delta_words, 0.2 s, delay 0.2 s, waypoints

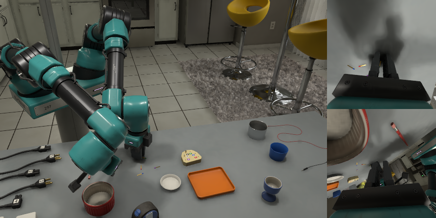R -165 578 615, 4 75 66, -85 -32 41, 12. L -84 637 723, -2 100 2, 39 -1 92, 13. Camera 1451, 0 53 85, 100 -1 0

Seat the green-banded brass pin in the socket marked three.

R up 1 near 1 tipaway 0 L down 4 tipaway 0
